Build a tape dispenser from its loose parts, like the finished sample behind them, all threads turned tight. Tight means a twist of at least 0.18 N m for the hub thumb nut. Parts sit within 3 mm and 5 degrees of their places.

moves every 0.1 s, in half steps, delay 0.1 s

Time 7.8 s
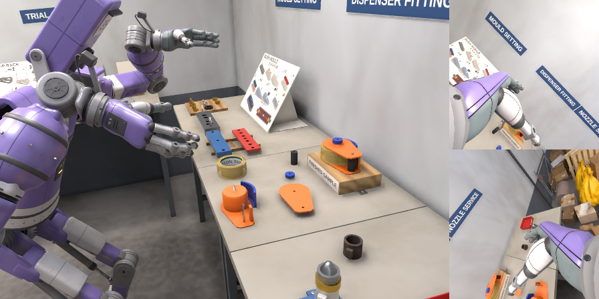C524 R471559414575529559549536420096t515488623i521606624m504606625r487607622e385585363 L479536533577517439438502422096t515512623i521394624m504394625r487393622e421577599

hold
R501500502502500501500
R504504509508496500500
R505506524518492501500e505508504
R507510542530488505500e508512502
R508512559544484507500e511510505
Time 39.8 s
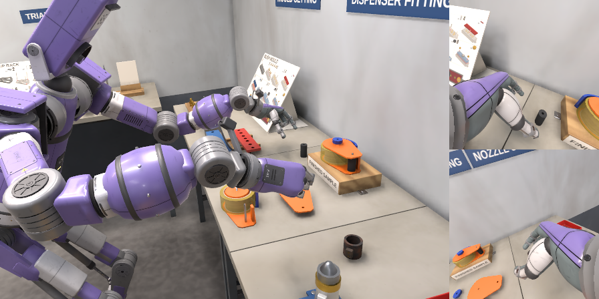C524 R526595412529564571593500463027t515517624i516576626m506543574r490540566e416576375 L549625551553575460440500420052t515501625i515412625m506456575r490460566e436613554

L527530479t500487500i500505500
L525528478t500489500i500505500
L521522485t500499500i500504500m500500499
L517518486t501488499i502519497m500500497r500500498
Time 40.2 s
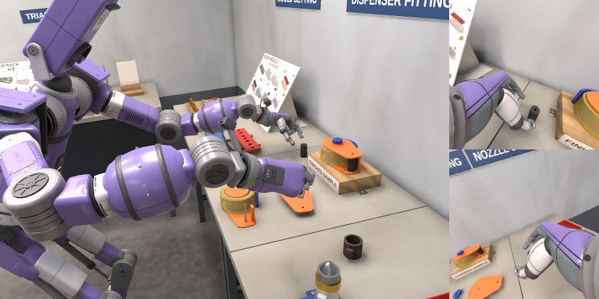C524 R526595412529564571593500463027t515517624i516576626m506543574r490540566e416576375 L555631546553575460440500420033t515487625i515421626m506456575r490460566e439609549

L514514489t500498500i500501500m500501500r500500501
L511514491t499497500m500500501r500500501
L511512491t499502500r500500501
L510510493
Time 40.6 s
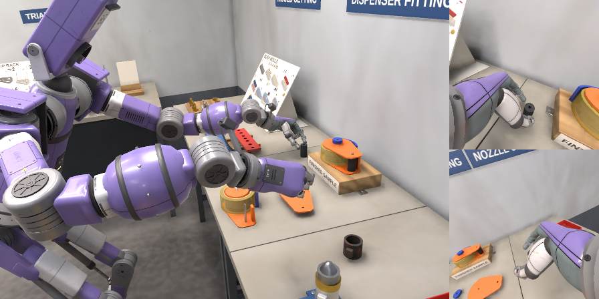C524 R526595412529564571593500463027t515517624i516576626m506543574r490540566e416576375 L558635544553575460440500420025t515482624i516427625m506457574r490460566e442607546

hold
hold
hold
hold
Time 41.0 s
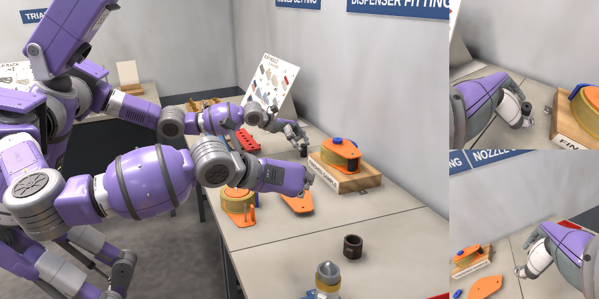C524 R526595412529564571593500463027t515517624i516576626m506543574r490540566e416576375 L559636543553575460440500420027t515483624i515424626m506456575r490460566e443605545

Lt500497500i500503500
Lt500494500i500505500
Li500505500
Lt500495500i500505500
Lt500496500i500505500
Lt500496500i500506500
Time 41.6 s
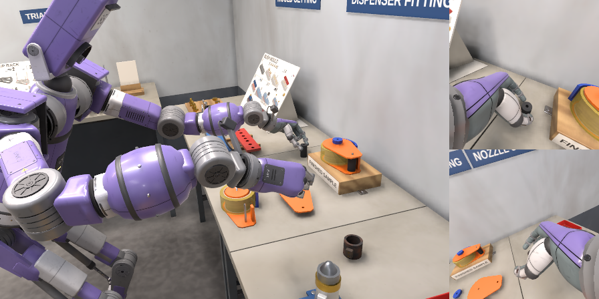C524 R526595412529564571593500463027t515517624i516576626m506543574r490540566e416576375 L559636543553575460440500420018t515476624i516430626m506456575r490460566e443605545

Lt500496500i500506500
Lt500496500i500506500
Lt500496500i500506500
Lt500498500i500506500
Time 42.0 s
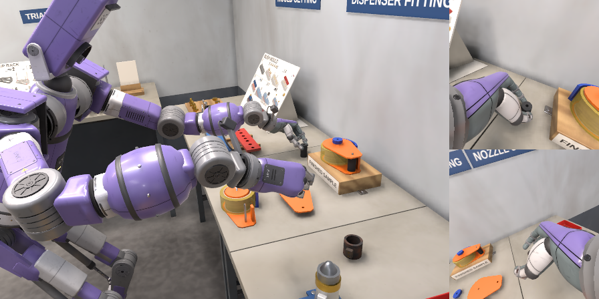C524 R526595412529564571593500463027t515517624i516576626m506543574r490540566e416576375 L559636543553575460440500420011t515472625i516436626m506456575r490460566e443605545

Lt500496499i500505498m500500499
Lt501491498i501508497m500500497r500499498
L500496500t501487496i502510496r500500497
L500468500m500500497r500500497
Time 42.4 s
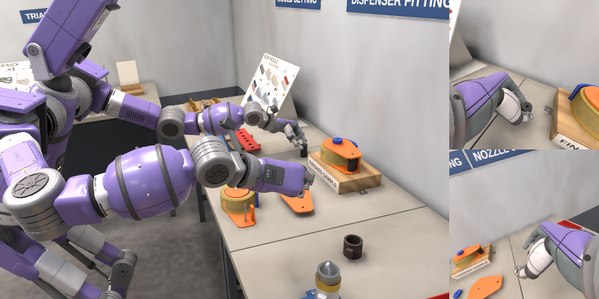C524 R526595412529564571593500463027t515517624i516576626m506543574r490540566e416576375 L559636543553575460440500420010t515472625i515439625m506456573r490459565e443605545

L499436498t501487497i502511497m500500497r500500497
L493410488500506500500m500500497r500500497
L485410473500514500500m500500497r500500497
L472430452500526500500
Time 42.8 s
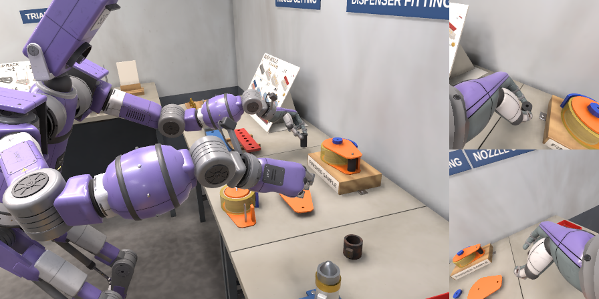C524 R526595412529564571593500463027t515517624i516576626m506543574r490540566e416576375 L558622541552575459438500422009t515471624i516438626m506456569r490460561e443604545

L461458434500534500500m500500497r500499497e487520515
L455484426500538500500
L454494424500540500500
L454500424499540502500m500500497r500499498
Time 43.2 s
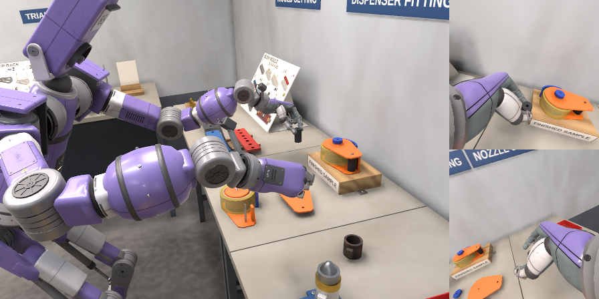C524 R526595412529564571593500463027t515517624i516576626m506543574r490540566e416576375 L550614528542575448422501438009t515471624i516438626m506456566r490459558e441607548

L455500424498540501500
L456500423498540499500
L457502425500540500500m500499498r500499499e493510504
L457500425500540500500e497500512
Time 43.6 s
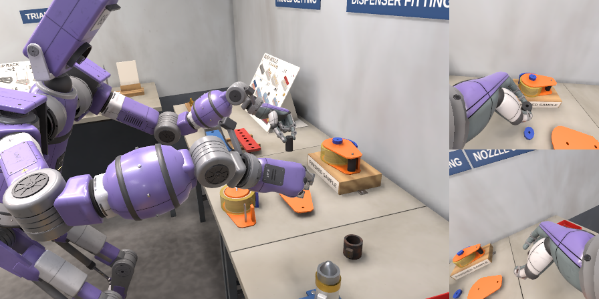C524 R526595412529564571593500463027t515517624i516576626m506543574r490540566e416576375 L540614511526575438408501462009t515471624i516438626m506456564r490458556e439611547

L455500424500540500500e500498508
L456500423498538501500e501498496
L456502423499538502500e502500486
L458498423500538500500e507492492
